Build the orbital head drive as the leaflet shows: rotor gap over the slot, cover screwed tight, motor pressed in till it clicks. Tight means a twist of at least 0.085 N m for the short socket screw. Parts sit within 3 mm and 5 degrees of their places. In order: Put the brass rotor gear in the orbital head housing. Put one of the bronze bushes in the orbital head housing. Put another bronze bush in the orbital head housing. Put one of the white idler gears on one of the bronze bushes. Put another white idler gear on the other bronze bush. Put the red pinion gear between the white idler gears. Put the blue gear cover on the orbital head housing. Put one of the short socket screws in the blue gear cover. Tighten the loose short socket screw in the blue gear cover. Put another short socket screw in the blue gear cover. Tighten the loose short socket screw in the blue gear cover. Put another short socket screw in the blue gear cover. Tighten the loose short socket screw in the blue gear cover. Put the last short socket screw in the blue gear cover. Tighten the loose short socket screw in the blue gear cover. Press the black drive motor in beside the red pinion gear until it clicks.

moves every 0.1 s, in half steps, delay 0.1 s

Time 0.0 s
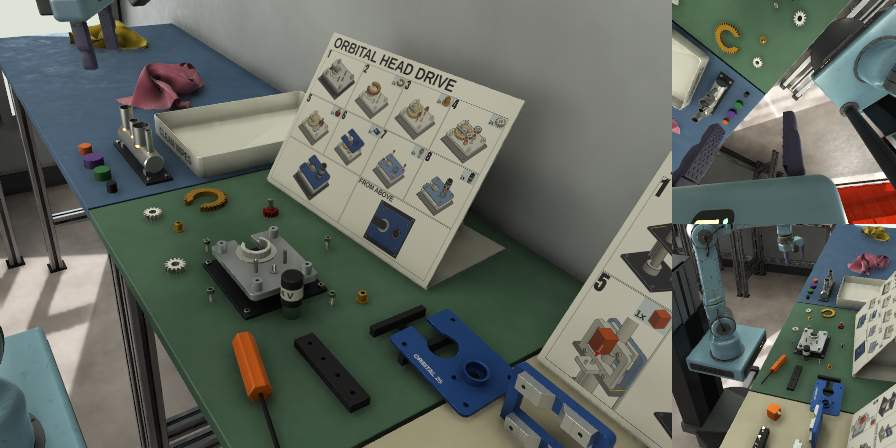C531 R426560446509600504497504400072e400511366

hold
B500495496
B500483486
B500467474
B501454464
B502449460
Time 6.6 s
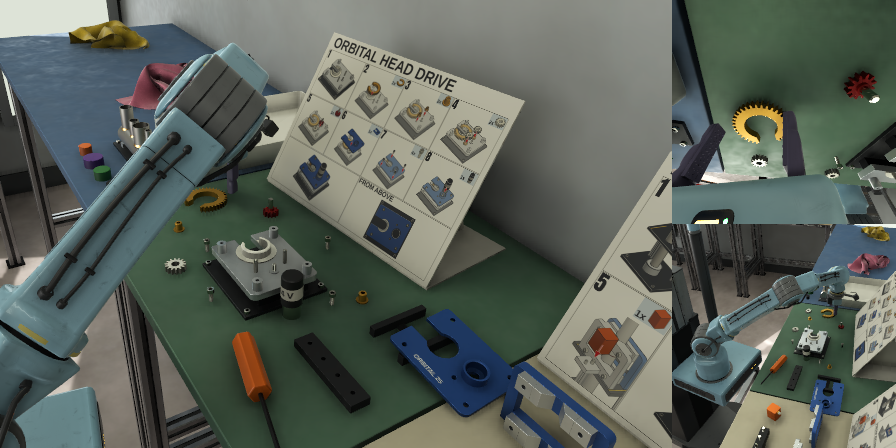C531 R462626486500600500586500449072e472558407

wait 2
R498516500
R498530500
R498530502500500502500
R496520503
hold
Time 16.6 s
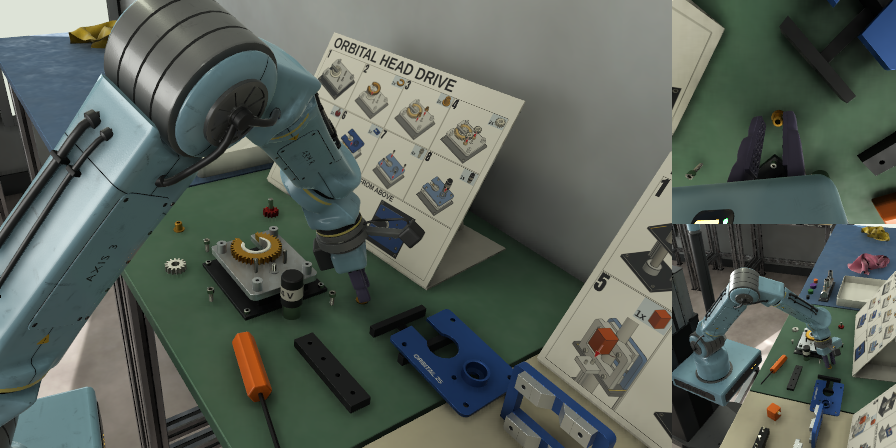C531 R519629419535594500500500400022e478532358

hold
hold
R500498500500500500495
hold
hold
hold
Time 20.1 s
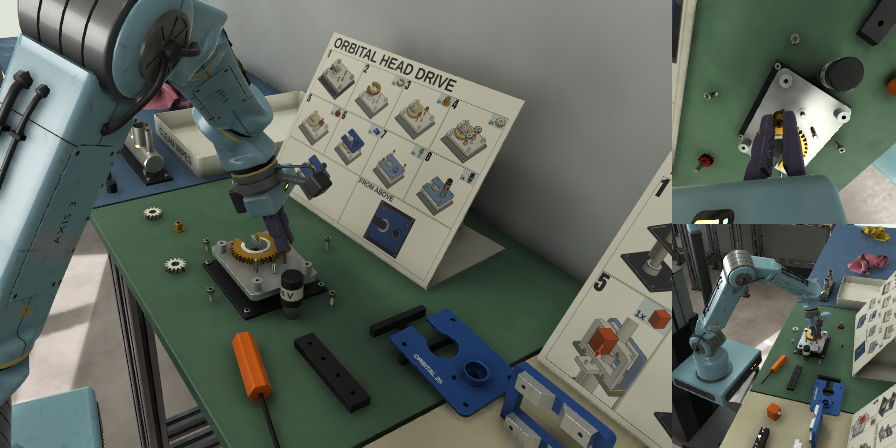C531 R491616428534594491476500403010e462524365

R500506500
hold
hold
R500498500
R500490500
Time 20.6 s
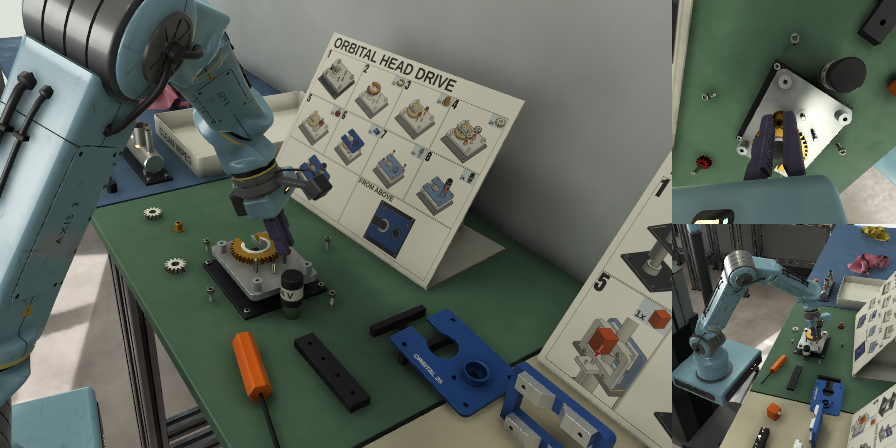C531 R491617428534594491476500403010e463525366

R500488502
R498490502
R500494500
R500496500
hold
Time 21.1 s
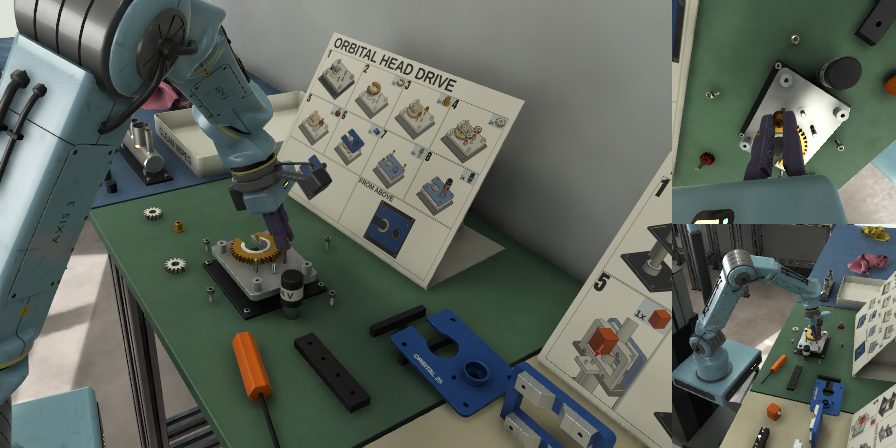C531 R490615429534594491476500403010e462524365

hold
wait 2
R500502498
R500506498
R502508500
R500510500
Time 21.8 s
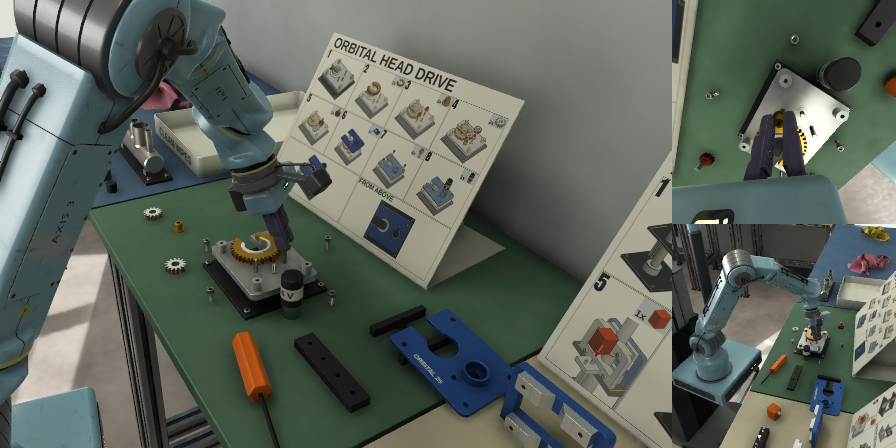C531 R491616428534594491476500403010e462524365

R500510500
hold
R500504500
hold
hold
R500510500
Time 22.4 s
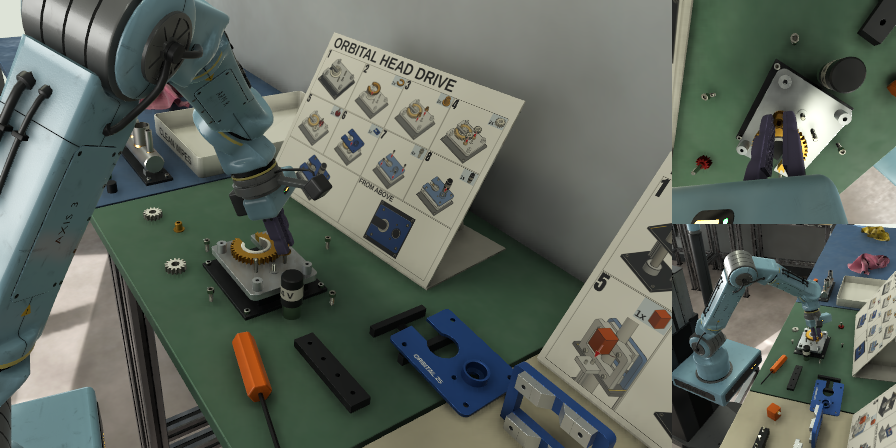C531 R491617428534594491476500403010e463524366

R500518500
R500522502
R500520500
R500512500
hold
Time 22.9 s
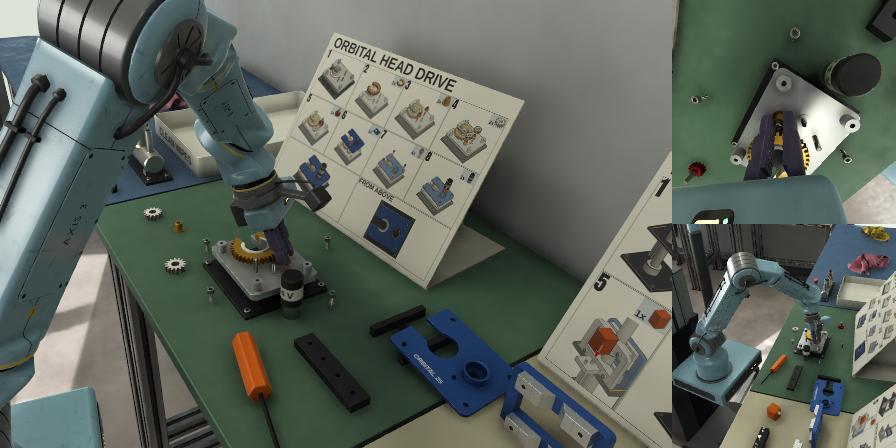C531 R491622428534594491476500403010e464526367

hold
R500500500500500500510
R500500500500500500505
hold
hold
hold
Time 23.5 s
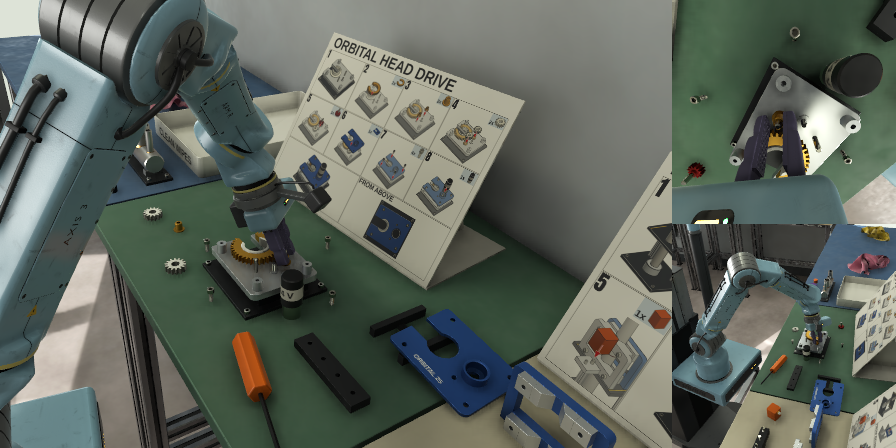C531 R491622428534594491476500403015e465526367

hold
R498490500
R498476500
R490454504503510504500
R480444511503522508500
R459458525504528510500
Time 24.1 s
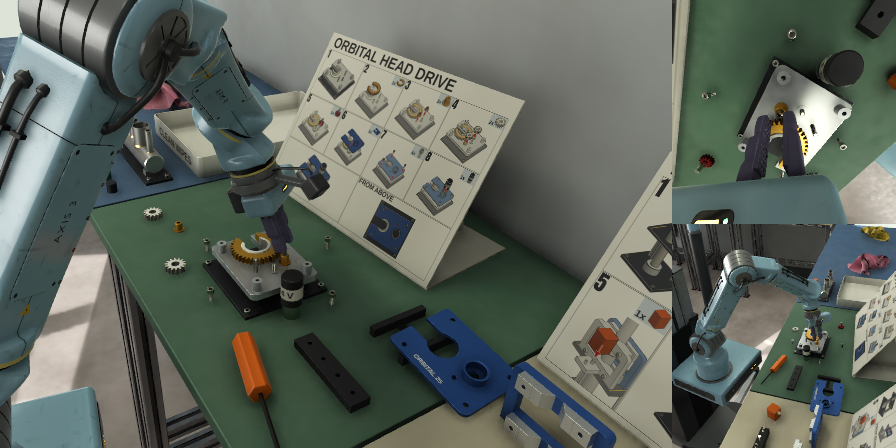C531 R489615429532594491471500404016e462524366

R443484537504532510506
R440502542504536510500
R444508539506536509500
R445510537506536511500
R447510535508536511500e511516529
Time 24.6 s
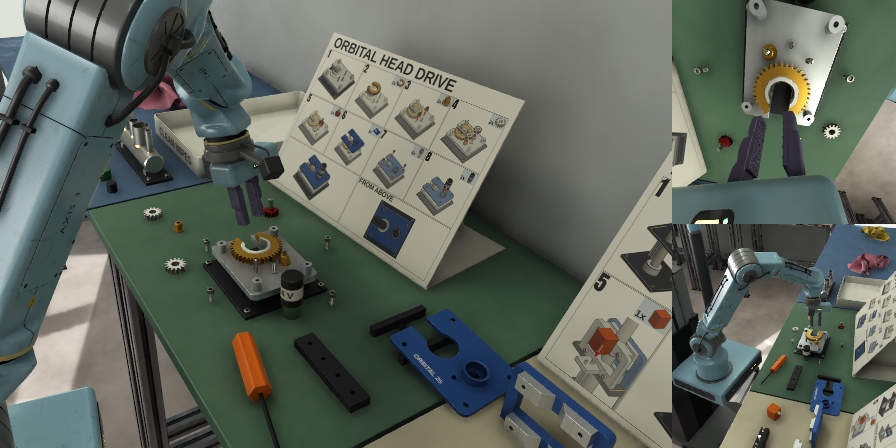C531 R474612438520597487443501418021e460525372

R449512536508536509500
R449512536508536509500
R447512539509536507500
R447512537509536507500
R445512537509534507500
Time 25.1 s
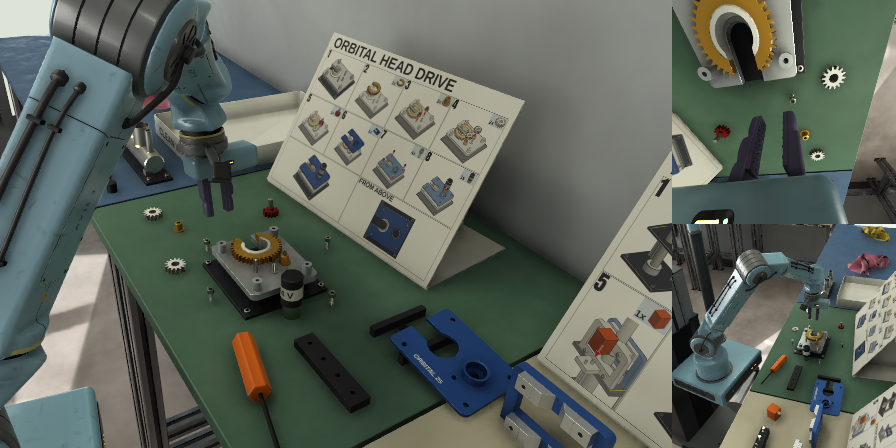C531 R460615448508599489419500442021e461529379

R444514541511536506500
R442520544511536504500
R444528541511532502500
R456534531509524503500
R475534518507518503500
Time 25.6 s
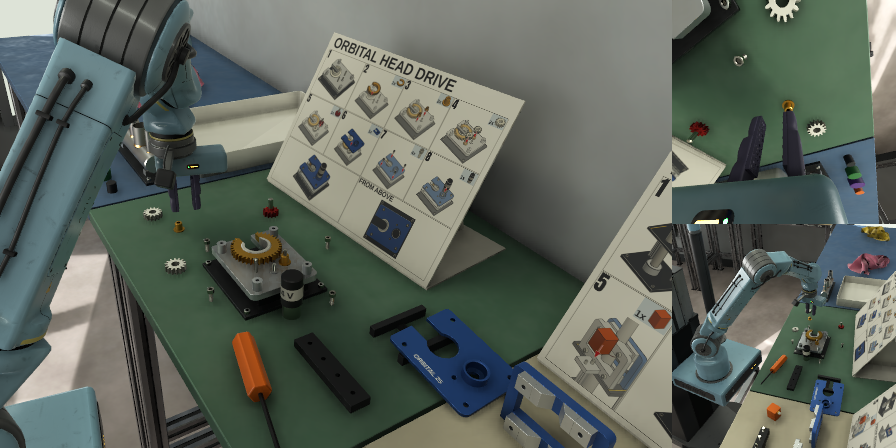C531 R445621459502600497405501469021e457532388

R491522508
R494508503
hold
hold
hold
R500516500
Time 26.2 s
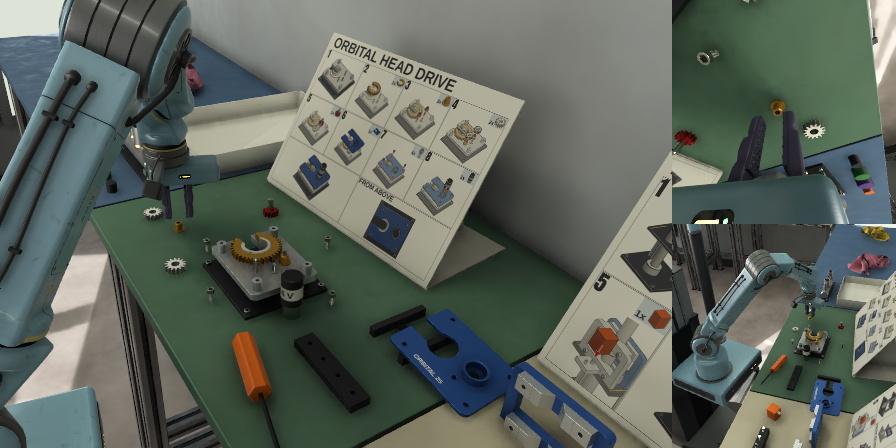C531 R443625460501600499403500475021e457534391

R502532502
R502532502
R504522501
hold
hold
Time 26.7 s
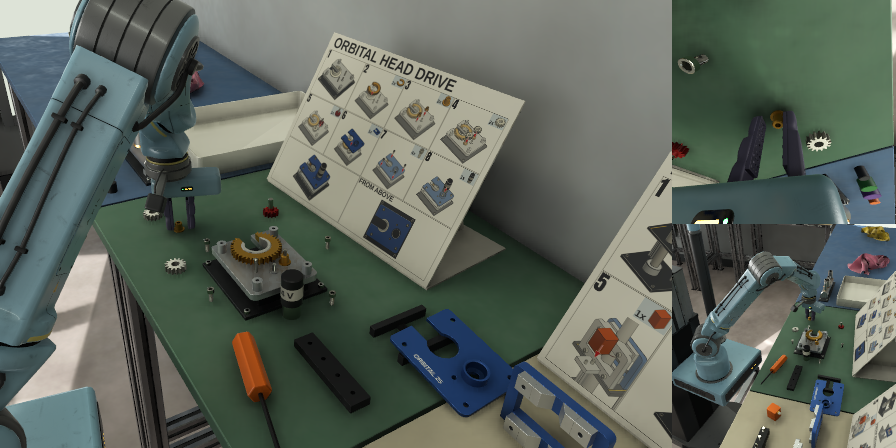C531 R443631461500600499403500475021e458536394

hold
R500500500500502500496
hold
hold
hold
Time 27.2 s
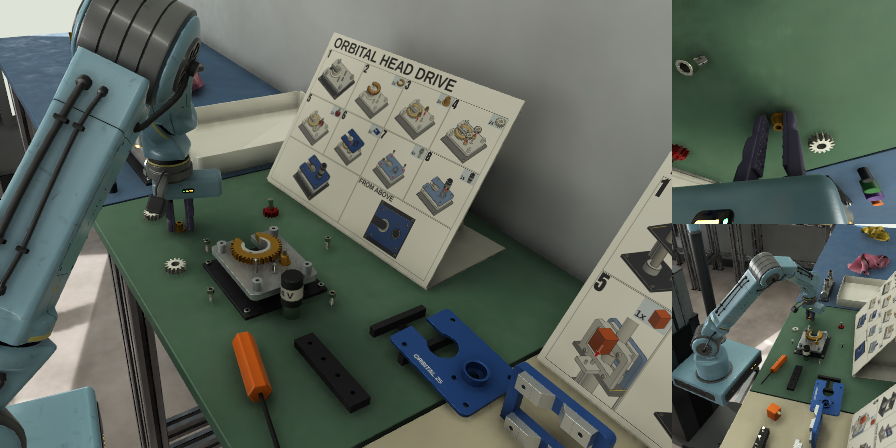C531 R443631461500600499403500476017e458536394

R500500500500498500483
hold
hold
hold
hold
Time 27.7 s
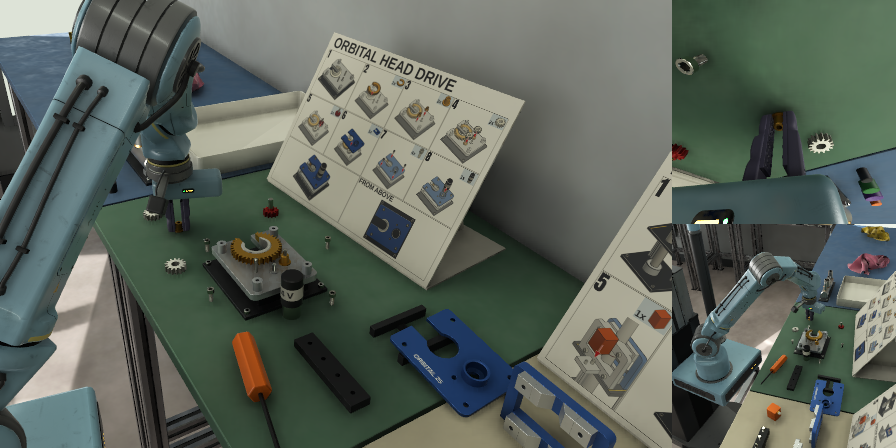C531 R443631461500600499403500475011e458536394

hold
R501484496
R509466491
R526454472500502500500
R545456452e511468440
R559460436
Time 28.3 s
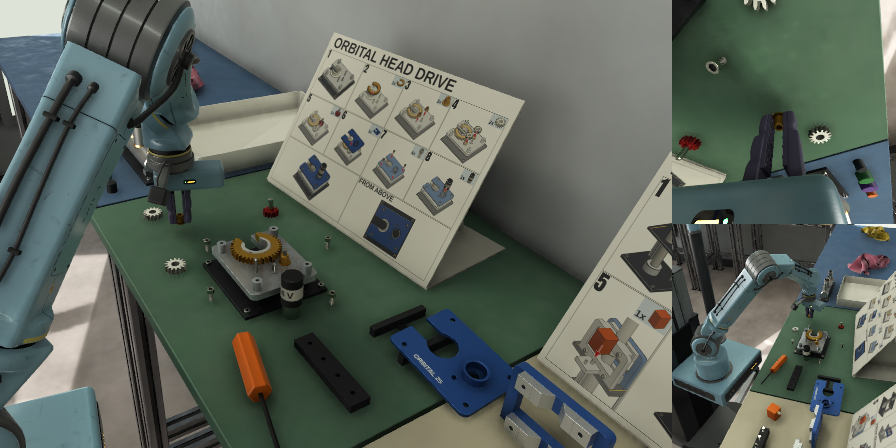C531 R446625458501600499403500475011e458533389

R562468431500502500500
R564472429
R564472429
R566474429
R564476431500502500500
